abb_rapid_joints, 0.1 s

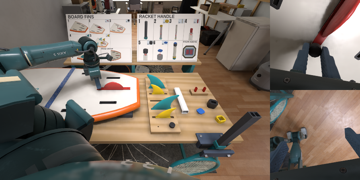R joints -21 124 28 90 122 -92 15, 424 -416 327, 0 0 -100, 0 -100 0, 110. L joints 114 95 -120 106 -94 85 160, 341 502 100, 0 0 -100, -51 -86 0, 23. Torso joints 372. Base. Head 39 43. Camera 94 52 506, 57 46 -68, 63 -78 0
T_ROB_R: MoveAbsJ [-20.7,124.4,27.6,90.4,121.9,-92.3,15.4], vmax, fine, tool0;
T_ROB_R: g_MoveTo 110.0;
T_ROB_L: MoveAbsJ [114.3,95.2,-119.6,105.5,-93.7,85.5,160.1], vmax, fine, tool0;
T_ROB_L: g_MoveTo 23.1;
Set_torso [372.4];
Set_base [0.0,0.0,0.0];
Set_head [39.1,43.0];

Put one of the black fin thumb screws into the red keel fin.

T_ROB_L: MoveAbsJ [113.8,95.1,-120.0,105.5,-93.9,84.7,160.2], vmax, fine, tool0;
T_ROB_L: g_MoveTo 12.4;
Set_base [-0.1,-0.1,0.0];
